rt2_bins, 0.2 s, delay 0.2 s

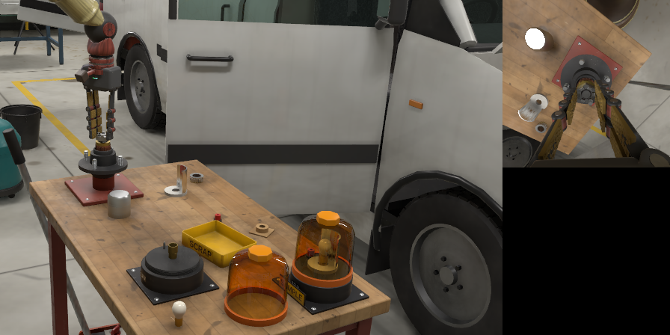R 489 245 175, 0 0 -100, -78 63 0, 31. Camera 378 -1473 723, 28 89 -35, 96 -27 7

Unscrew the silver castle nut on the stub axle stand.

0 128 128 128 127 128 213 216
